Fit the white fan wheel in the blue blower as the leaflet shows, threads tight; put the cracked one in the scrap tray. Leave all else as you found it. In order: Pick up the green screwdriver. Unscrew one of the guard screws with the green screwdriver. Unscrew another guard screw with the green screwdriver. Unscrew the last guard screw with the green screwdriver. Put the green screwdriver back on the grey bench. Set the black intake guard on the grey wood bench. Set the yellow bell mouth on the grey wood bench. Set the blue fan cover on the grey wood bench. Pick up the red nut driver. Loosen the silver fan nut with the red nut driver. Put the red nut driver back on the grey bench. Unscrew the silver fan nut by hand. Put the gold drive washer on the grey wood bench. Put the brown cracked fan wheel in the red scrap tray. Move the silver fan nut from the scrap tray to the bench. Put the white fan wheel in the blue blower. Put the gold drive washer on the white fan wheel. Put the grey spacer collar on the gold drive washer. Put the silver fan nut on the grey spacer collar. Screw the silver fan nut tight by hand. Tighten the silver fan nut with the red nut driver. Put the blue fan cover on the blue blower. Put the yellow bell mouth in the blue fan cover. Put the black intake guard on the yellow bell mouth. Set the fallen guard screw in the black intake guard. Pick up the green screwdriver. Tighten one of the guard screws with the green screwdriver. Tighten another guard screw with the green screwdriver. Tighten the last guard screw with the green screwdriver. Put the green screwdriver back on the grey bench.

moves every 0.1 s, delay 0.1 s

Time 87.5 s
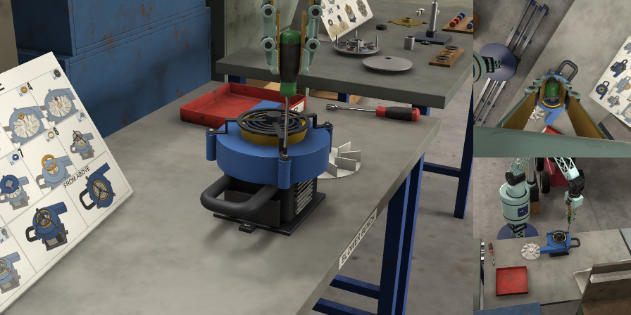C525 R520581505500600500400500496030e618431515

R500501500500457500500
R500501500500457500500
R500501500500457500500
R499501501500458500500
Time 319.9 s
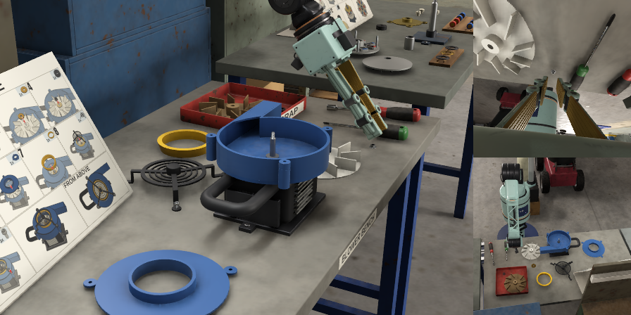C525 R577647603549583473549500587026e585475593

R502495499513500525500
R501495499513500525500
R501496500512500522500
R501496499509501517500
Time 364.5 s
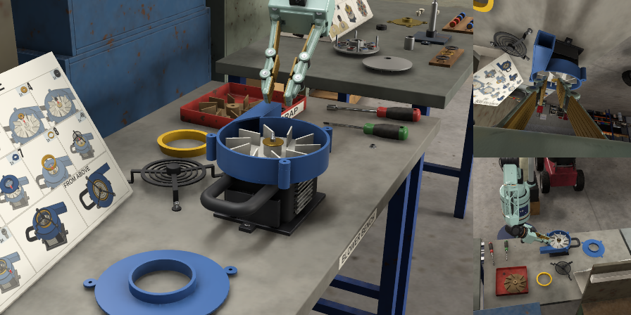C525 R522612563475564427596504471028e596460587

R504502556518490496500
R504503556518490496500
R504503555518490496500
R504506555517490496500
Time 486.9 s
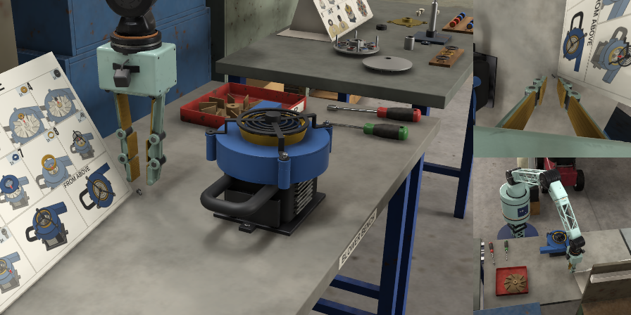C525 R457648549500600500408500538030e551493538

R500506500
R500505500
R500506500
R500506500
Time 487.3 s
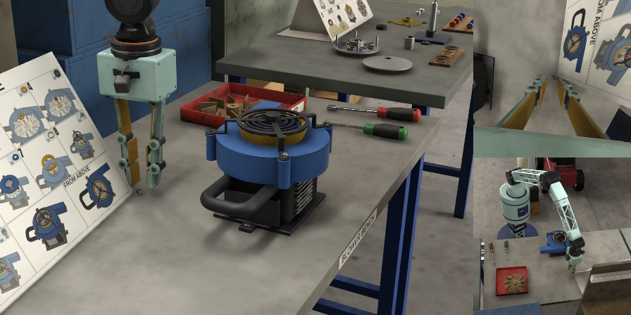C525 R456651549500600500408500538030e550495538

R500506500
R500505500
hold
R500501500
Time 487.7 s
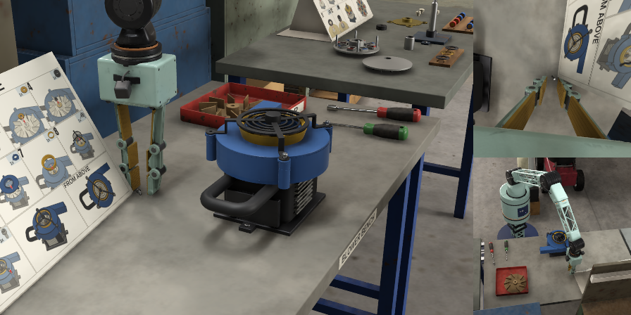C525 R456653549500600500408500538030e549496538

hold
hold
R503500500
R506500500
R507500500
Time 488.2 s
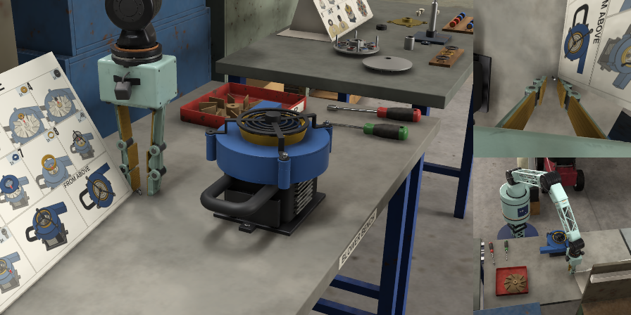C525 R457654549500600500408500538030e549496538

R507500500
R507500500
R508500499
R507500499
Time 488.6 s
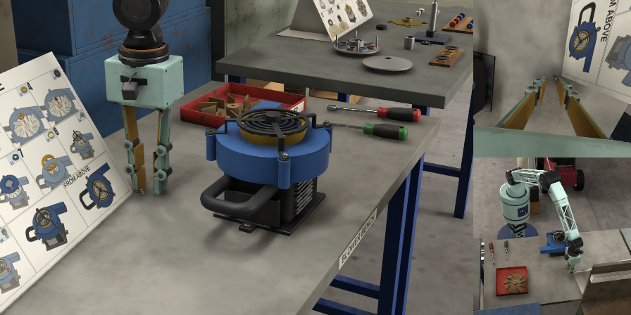C525 R460654549499600500408499538030e551494538

R507500499
hold
R502500500
hold
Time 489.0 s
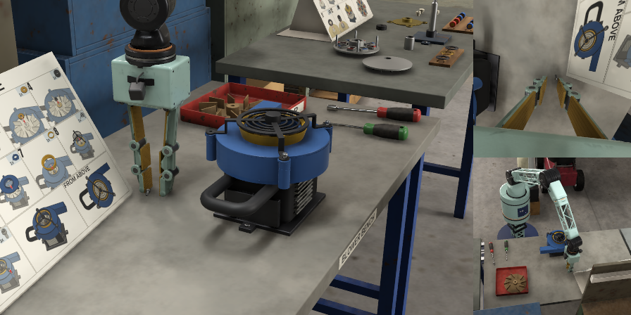C525 R462654549499600500408499538030e552492538

hold
hold
hold
hold
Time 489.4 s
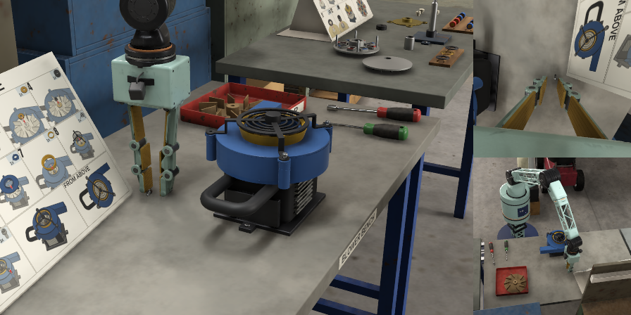C525 R462654549500600500408500538030e552492538

R497500502500498500500
R494500503500496500500
R495500502500496500500
hold
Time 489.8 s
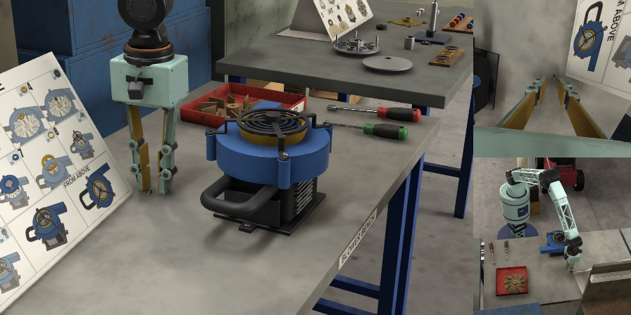C525 R461654549500600500407500536030e551493539

hold
R500500500500500500470
hold
hold
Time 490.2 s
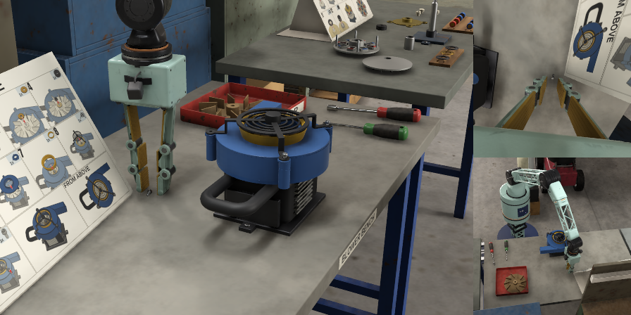C525 R461654549500600500406500534030e551493539

hold
hold
hold
R500498500
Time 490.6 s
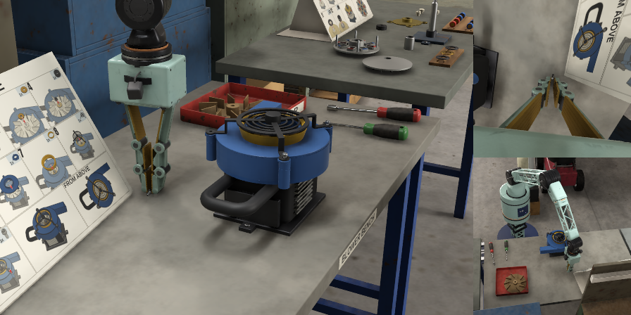C525 R461654549500600500406500534008e551493539

R499487500
R500476500
R500472500
R500477500
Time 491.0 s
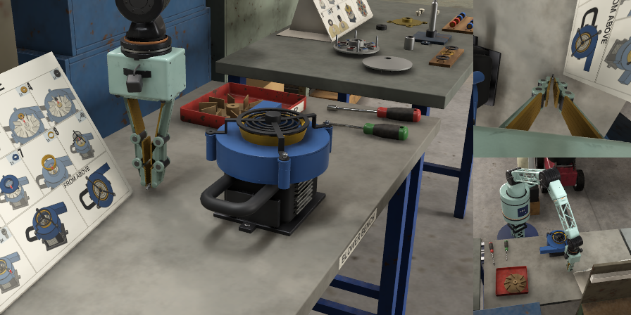C525 R461649549500600500406500534008e553490539

R500487500
hold
hold
hold
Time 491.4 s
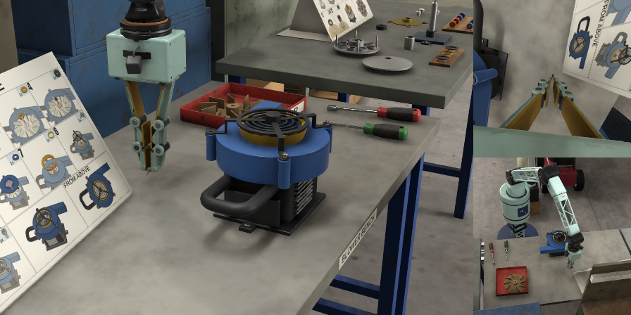C525 R461642549500600500406500534008e555487538

hold
hold
hold
R500484500
R500467500
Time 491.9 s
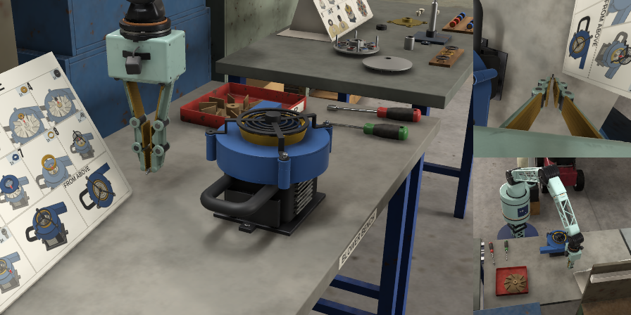C525 R461642549500600500406500534008e555487538

R500451500
R500448500
R504446498502500497500
R509447495506499497500
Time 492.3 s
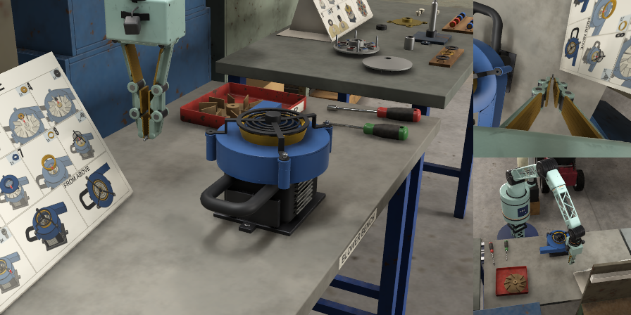C525 R461623549499600500406499534008e561478538

R517455488514498494500
R525463483521497492500
R529472479526497491500
R530478480528497491500
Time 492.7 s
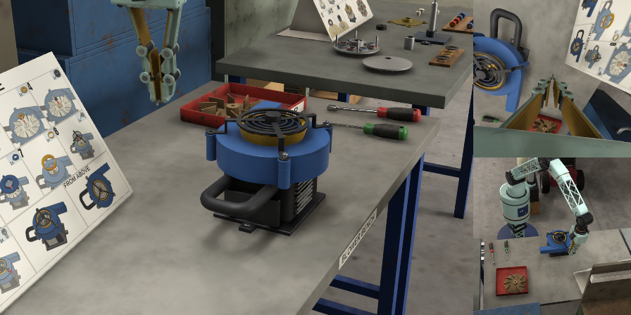C525 R469605544505598519405499531008e569468528

R527485482528497491500
R523491484528498490500
R518498487528498491500
R514503490529498492500
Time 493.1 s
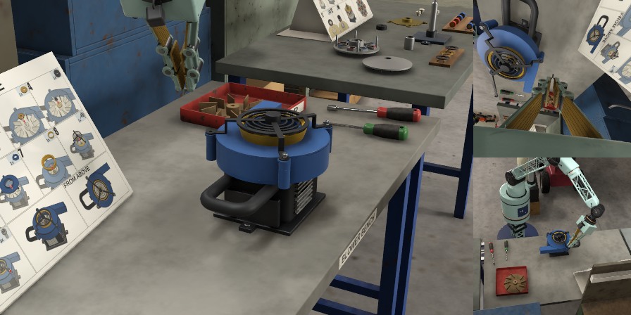C525 R479599537513584552404499527008e570467509

R513507492529498492500
R511509492529498493500
R510510493529498493500
R510510492528498493500
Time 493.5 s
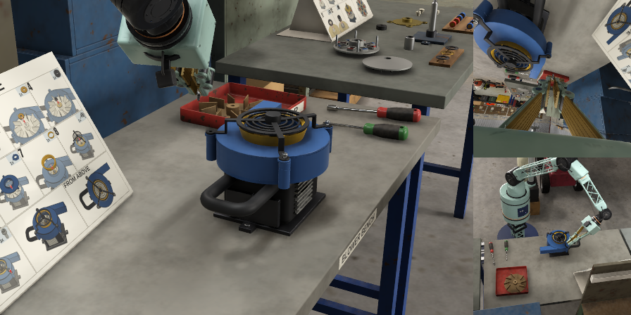C525 R484601534518558579403499523008e562480492

R509511493527498494500
R509512493525498495500
R507517495518499496500
R504522497511500497500
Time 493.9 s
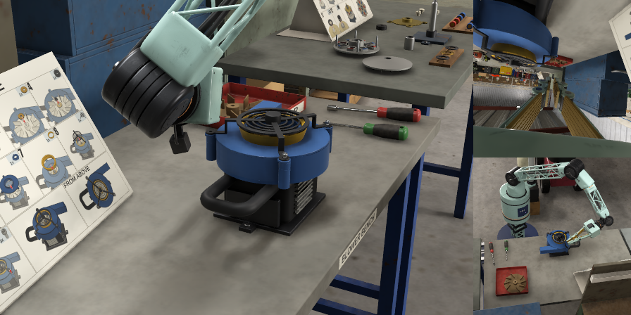C525 R488605531519528594402499520008e554498479

R502523499
R500520500
R500512500
R500505500499499500500
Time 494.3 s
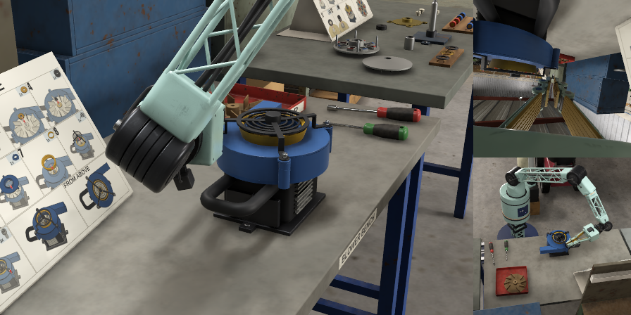C525 R489613530520520596402500521008e549510475

hold
hold
hold
hold
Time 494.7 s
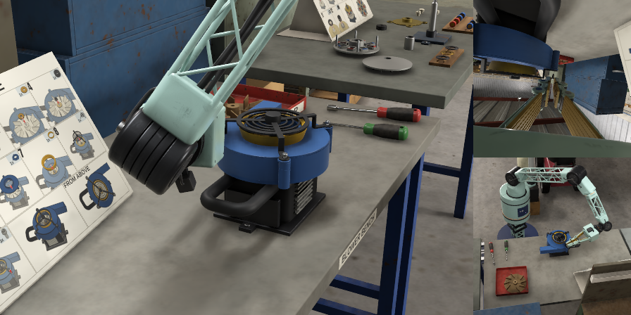C525 R489614530519521596402500520008e549510475

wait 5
R500502500
R500504500
hold
hold
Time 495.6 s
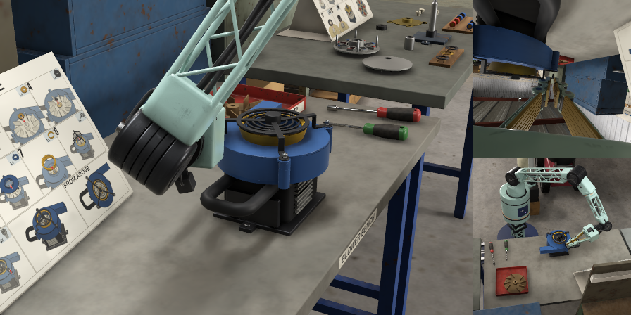C525 R489615530520521596402500520008e549510475

R500500500
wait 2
R500502500
R500504500
R500506500
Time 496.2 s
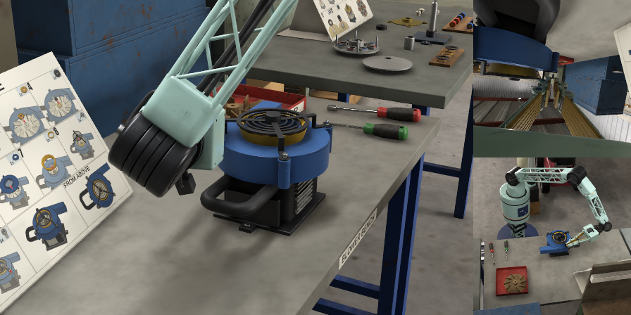C525 R489615530520521596402500520008e548511475

R500505500
R500500500
hold
hold
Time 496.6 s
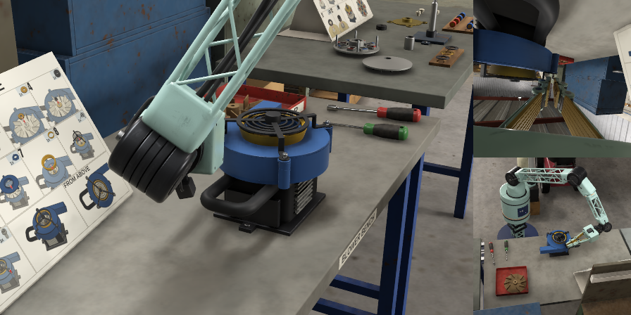C525 R489616530520520596402500520008e548512475

hold
hold
hold
R500498499
R500496499
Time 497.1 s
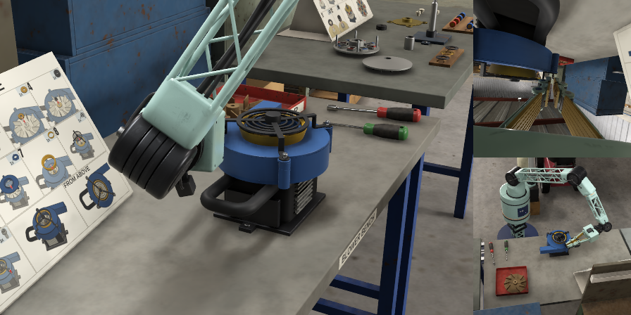C525 R489616530520521596402500520008e548511475

hold
hold
hold
R499501500
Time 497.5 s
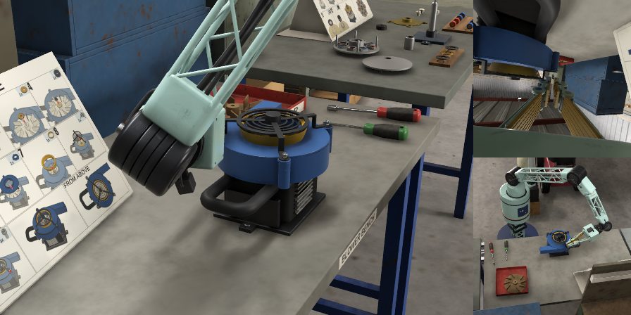C525 R489615530519521596402500520008e549510475

R499504500
R500506500
R501505500
hold
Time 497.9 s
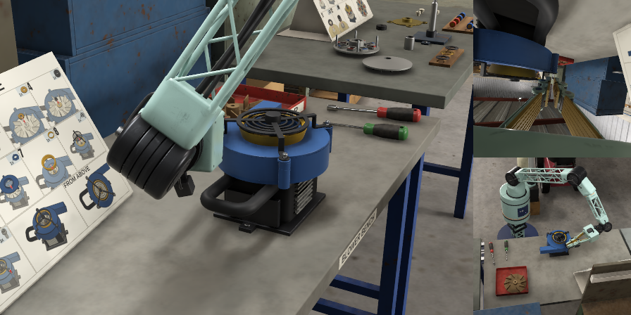C525 R488616530520521596402500520008e548512475

R500501500
hold
hold
R500500500500500500510
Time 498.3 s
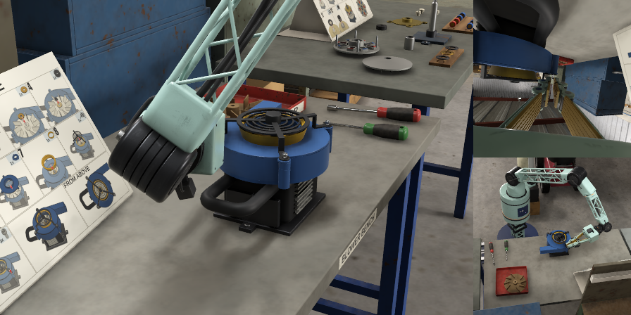C525 R489617530520521596402500520008e548512475

hold
hold
hold
R499495498499500500500
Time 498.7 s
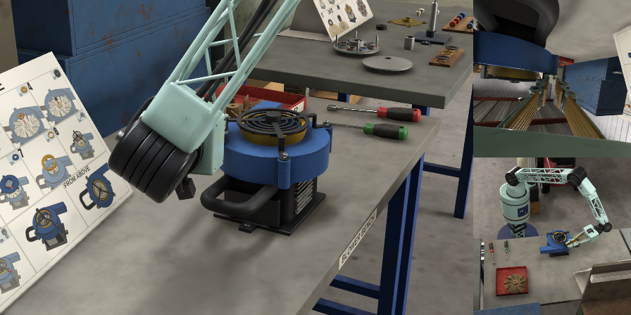C525 R489617530520521596402500520018e548512475

R499481494496500501500
R499470493490500502500
R500470497482501504500
R500476502476501504500
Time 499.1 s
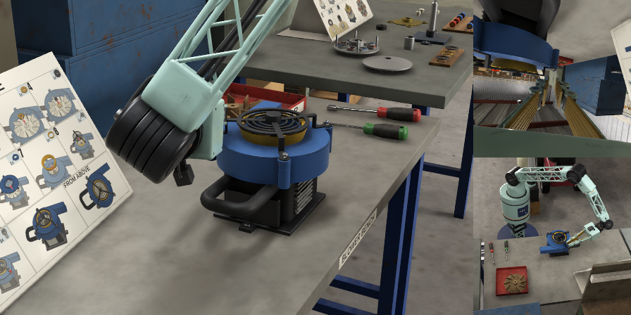C525 R488610528519527595402500520018e551504475

R501478504472501505500
R501477503471500505500
R501479503470500506500
R500483503470501506500
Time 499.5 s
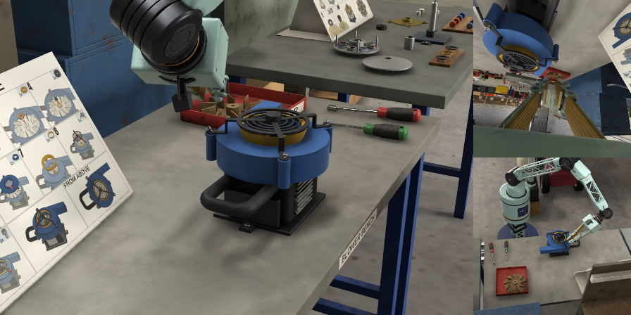C525 R489600529516558580402500520018e564479487

R501488505470501505500
R500494505470500505500
R500499506470500505500
R501500506470501506500
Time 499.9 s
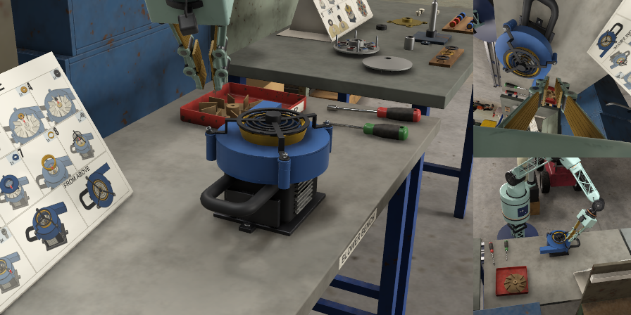C525 R489596531511585552402500520018e578460503

R501501507470501506500
R501500506471500505500
R500500505476500504500
R499501504482500503500
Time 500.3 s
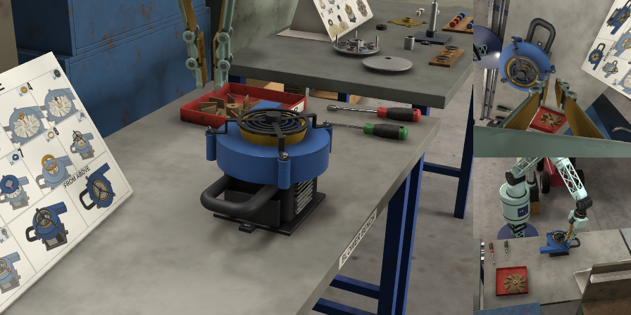C525 R489596533503599516402500520018e587450521

R500501502490501502500
hold
hold
R500501500499500500500
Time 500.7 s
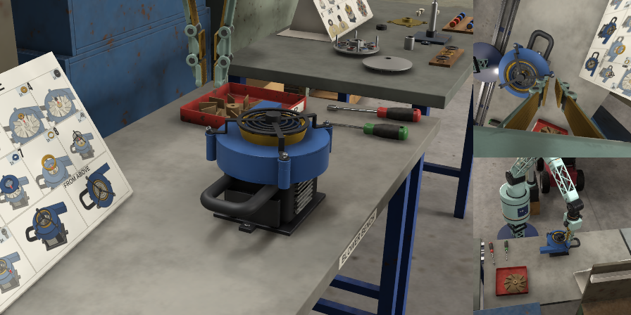C525 R489596534500600500402500521018e589449528

hold
hold
R500501499500510500503
R500503499500521500500
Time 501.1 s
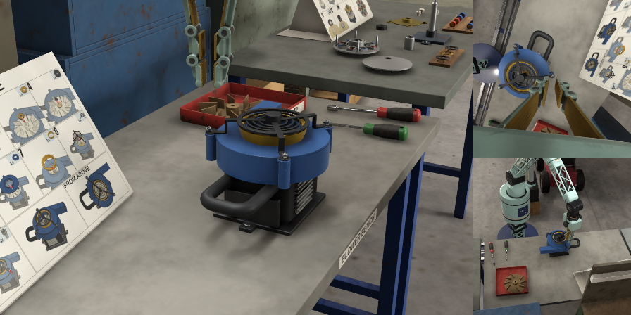C525 R489596534500600500402500521018e589449528

R499504499500529500500
R499505500500533500500
R500505500500535500500
R500505499500536500500
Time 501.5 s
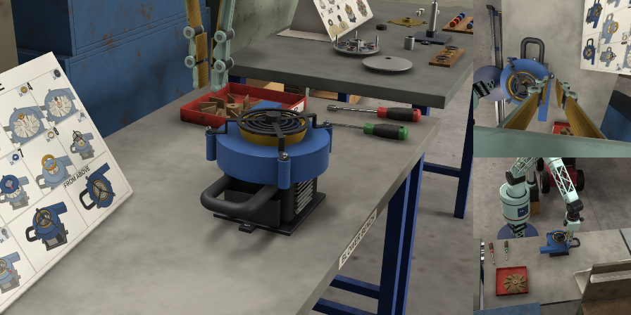C525 R489597534500600500417500555021e588449528

R500505499500536500500
R500505499500536500500
R500505500500535500500
R499505499500535500500
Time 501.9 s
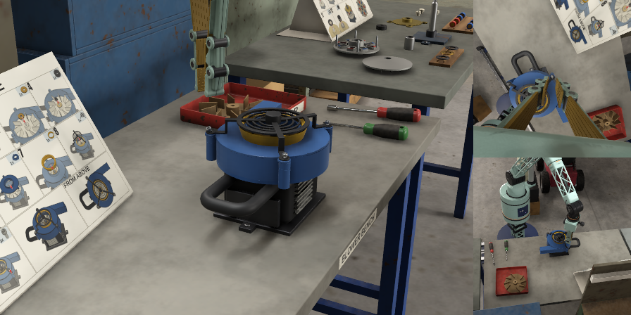C525 R489599533500600500456500590021e588450528

R499505499500536500500
R499505499500536500500
R500505500500536500500
R500506500500535500500
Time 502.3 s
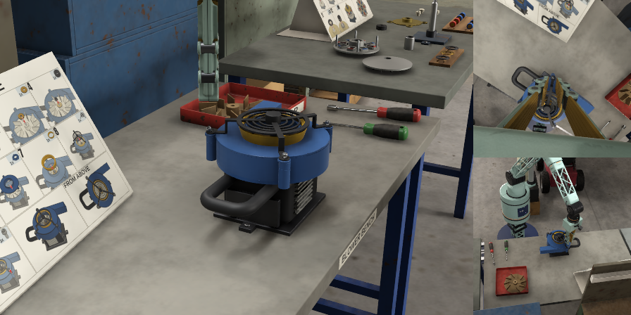C525 R488601533500600500507500600021e586451528

R500511500500533500500
R500517499500529500500
R500523500500518500500
R499524500
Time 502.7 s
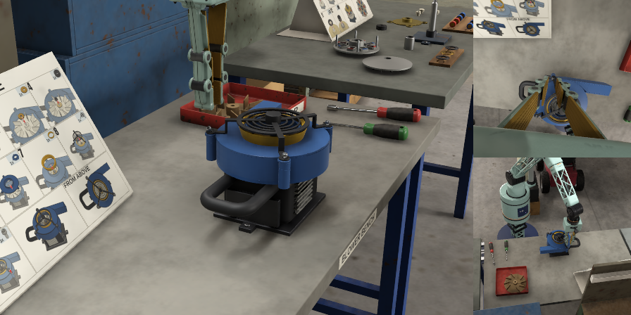C525 R489606533500600500552500586021e584453528

R500516500
hold
hold
hold
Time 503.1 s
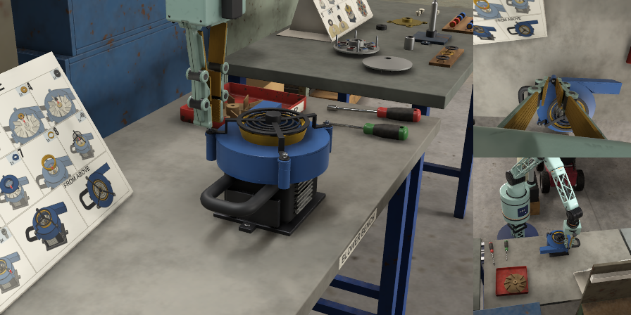C525 R488613533500600500557500582021e581456528

hold
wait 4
R500502500
R500504500
R500506500
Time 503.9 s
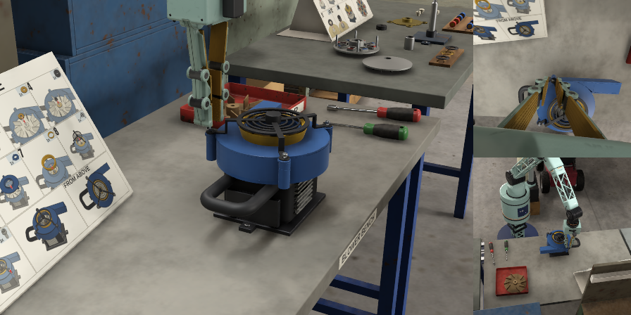C525 R488613533500600500556500583021e581455528

R500506500
R499506501
R499506501
hold
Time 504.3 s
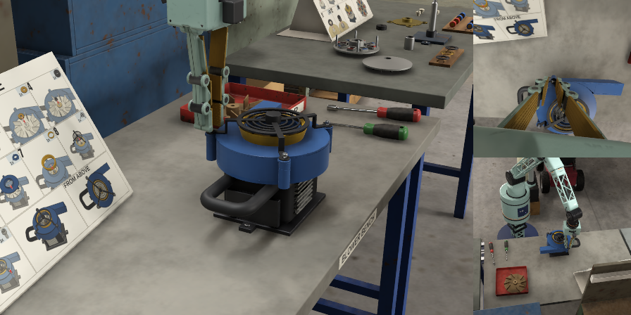C525 R488615533500600500556500583021e580456528

hold
R500500500
hold
R500501500500500500493
hold
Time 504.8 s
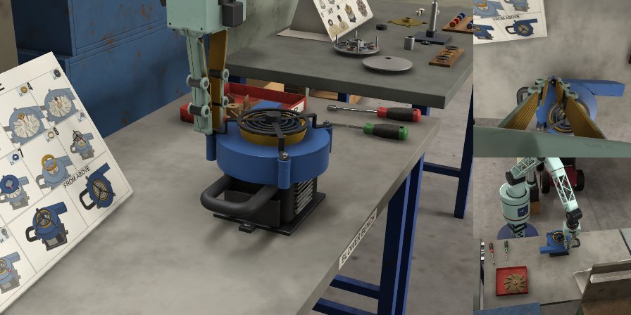C525 R488616533500600500556500583021e580457528

R501500500
R501499501
R501499502
R501499502
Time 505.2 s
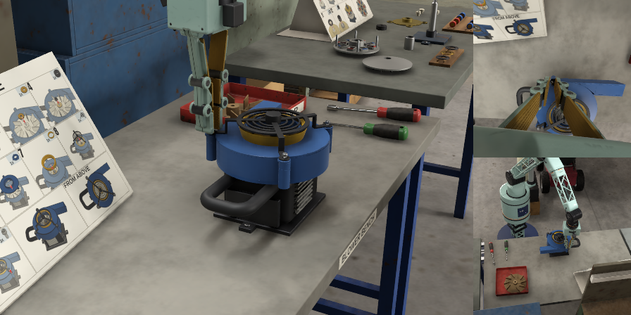C525 R489616533500600500556500583014e580457528

R502498502
R502498502
R501499503
R501500502
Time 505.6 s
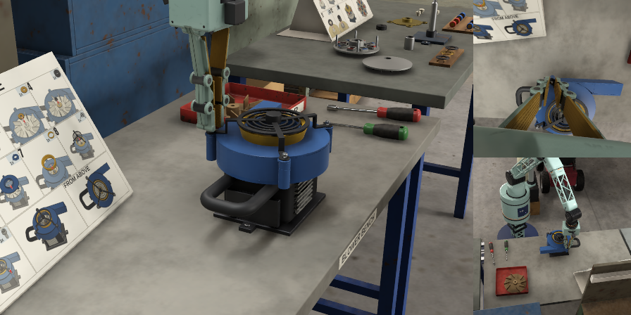C525 R489615534500600500556500583014e581456529

R501499502
hold
R500500500
R499501499500500500486
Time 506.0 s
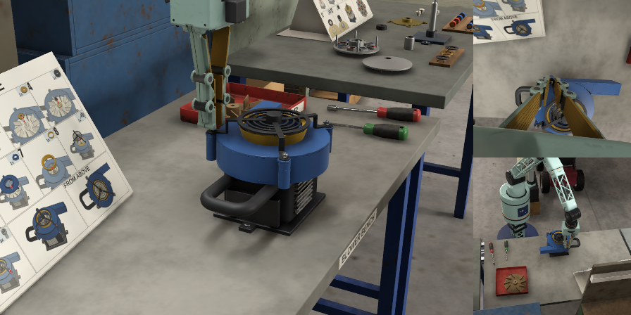C525 R489615535500600500556500583014e581456529

hold
hold
hold
hold
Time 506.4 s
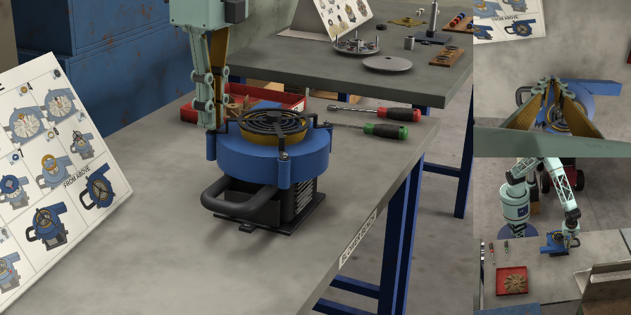C525 R489615534500600500556500583005e581456529

hold
hold
hold
hold
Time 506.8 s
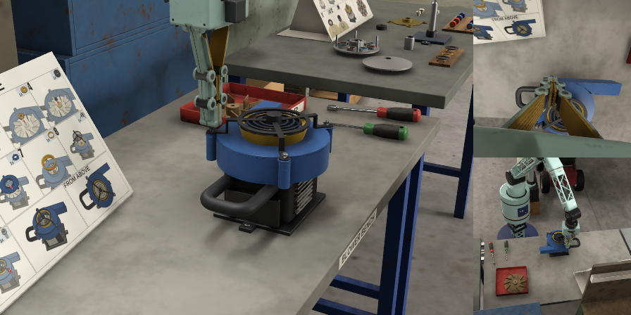C525 R489615535500600500556500583000e581456529

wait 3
R500498500
R501493500500500500538
R503480500
R505469500
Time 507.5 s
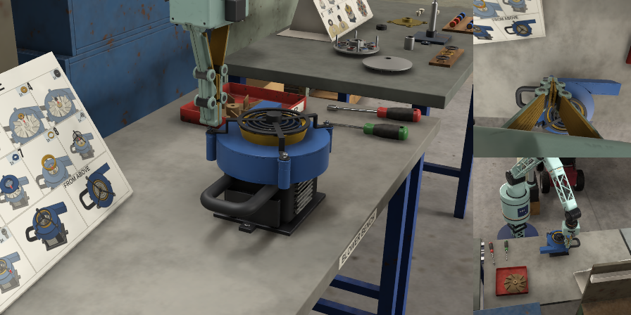C525 R489614535500600500556500583000e581455529

R506465500
R504471499
R502483500
hold
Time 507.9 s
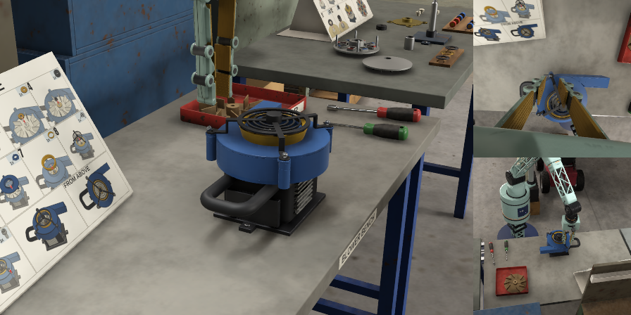C525 R491601535499600500556500583043e589449528

R500501500
hold
hold
hold
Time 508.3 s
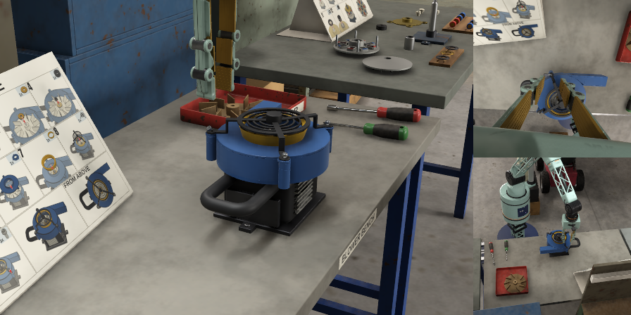C525 R492600534500600500556500583044e589449528

hold
R499501500500510500474
R498502499500521500500
R497503498500529500500
R496503498500532500500
